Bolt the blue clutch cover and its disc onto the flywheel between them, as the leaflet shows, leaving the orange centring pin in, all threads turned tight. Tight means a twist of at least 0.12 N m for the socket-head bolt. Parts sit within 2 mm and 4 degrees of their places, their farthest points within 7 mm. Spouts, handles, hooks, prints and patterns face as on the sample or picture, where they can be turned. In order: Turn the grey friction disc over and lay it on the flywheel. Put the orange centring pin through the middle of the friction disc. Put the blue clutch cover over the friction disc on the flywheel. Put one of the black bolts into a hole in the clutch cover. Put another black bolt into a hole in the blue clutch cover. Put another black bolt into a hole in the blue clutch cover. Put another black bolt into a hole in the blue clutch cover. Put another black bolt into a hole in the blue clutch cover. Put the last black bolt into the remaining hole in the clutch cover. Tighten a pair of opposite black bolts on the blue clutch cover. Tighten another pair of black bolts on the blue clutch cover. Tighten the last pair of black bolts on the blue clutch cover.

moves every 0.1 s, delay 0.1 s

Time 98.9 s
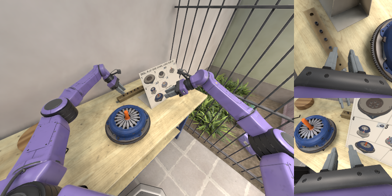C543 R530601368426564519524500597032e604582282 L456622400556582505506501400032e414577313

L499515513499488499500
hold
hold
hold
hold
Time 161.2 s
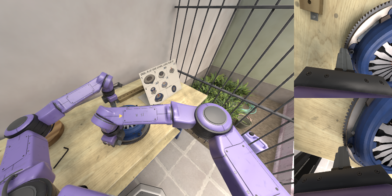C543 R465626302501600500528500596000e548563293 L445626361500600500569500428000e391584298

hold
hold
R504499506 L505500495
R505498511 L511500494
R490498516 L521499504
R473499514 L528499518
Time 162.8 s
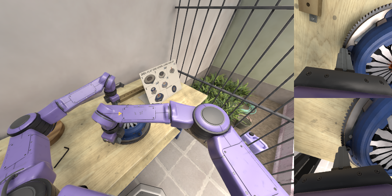C543 R463626306501600499528501596000e545564293 L449627363499600501570501429000e394583301

R512500490 L489500495e490504491
R530500487 L476499479
R529499495 L482499475
R515499505 L498499485
R491499513 L519500505
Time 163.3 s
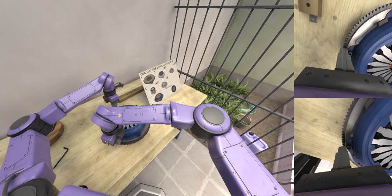C543 R465627304500600500528500596000e548564294 L446627361500600500570500428000e391584298

R472500514 L530501520
R471500508 L523500522
R485500498 L508500514
R512500490 L488500495
R530500487 L475499478
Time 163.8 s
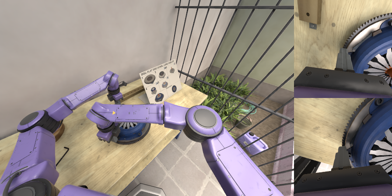C543 R458626306500600499528501596000e541564291 L452627365500600500569500428000e397584303

R529499495 L482499475
R515499505 L499499485
R490500513 L520500505
R472500514 L530501520
R471501508 L524501522
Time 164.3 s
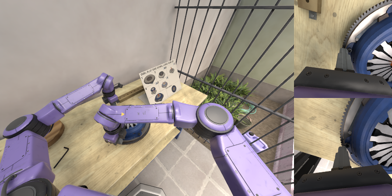C543 R465626305500600499528501596000e548564294 L447626361500600501570501429000e392583299

R485501498 L508500514
R512500490 L488500495
R530500487 L476499479e476502479
R529499495 L482499475
R515499505 L499499484
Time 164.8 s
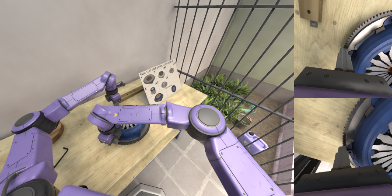C543 R462627304500600500528500596000e545564292 L447627363500600500569500428000e393583300

R490499513 L519500505
R472500515 L530500520
R471500508 L523500522
R485500498 L508500514
R512500490 L489500495
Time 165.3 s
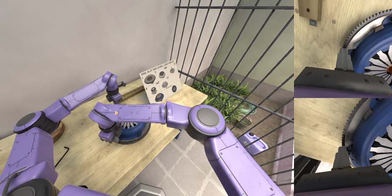C543 R460627306501600499528501596000e543564292 L451627365500600501570501428000e397584303

R530500487 L475499479
R529499495 L482499475
R515499505 L499499484
R490499513 L520500505
R472500515 L530500520e527504523
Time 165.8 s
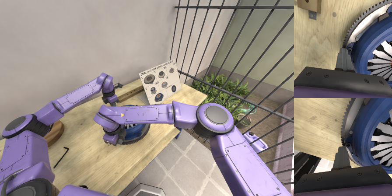C543 R466626304500600500528500596000e549563294 L446626360500600501570501428000e391583298

R470501507 L523500522
R484501497 L508500514
R511500491 L489500495
R530500487 L475499479
R529499496 L482499475
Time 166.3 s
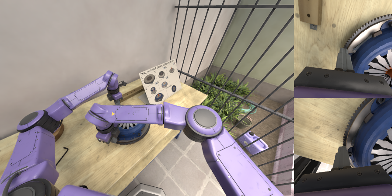C543 R459626304500600500528500596000e541564291 L450627365500600500569500428000e396584302

R515499505 L499499484
R490499513 L520500505
R472500514 L529501520
R468500508 L524501522
R478502500 L509501516
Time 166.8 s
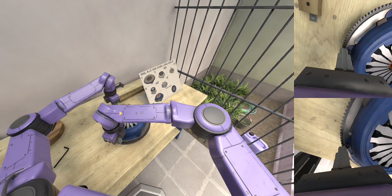C543 R463626306501600499528501596000e545564294 L448626363498600501570502429000e393583301

R510501490 L491501498
R533500486 L479499480
R530499489 L478498476
hold
R505500498
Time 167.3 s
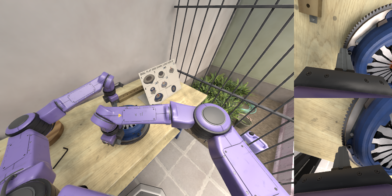C543 R465626303500600500528500596000e548563294 L445626361500600500569500428000e390583298

L498501500
hold
L501499499
hold
R500500501 L501500500
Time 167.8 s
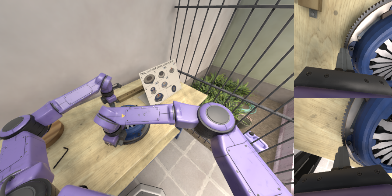C543 R466626302500600500528500596000e550563294 L444626359500600500569500428000e389583296

R500500506 L506500499
R498499511500499500500 L513500500500499500500e507505506
R484499513500492500500 L522500510500493500500
R471500511500485500500 L527500522500485500500
R471501503501479501500 L519500523500480499500
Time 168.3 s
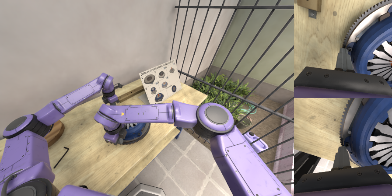C543 R466626305501600499526501597000e548563294 L446627360499600500572501430000e392584299

R489502493501477501500 L504501516500478499500
R514500492501476501500 L491500494500477499500
R529499495500477501500 L485499476501477500500
R525499504500482500500 L491499473501481500500
R514499511500488500500 L502500483500487500500
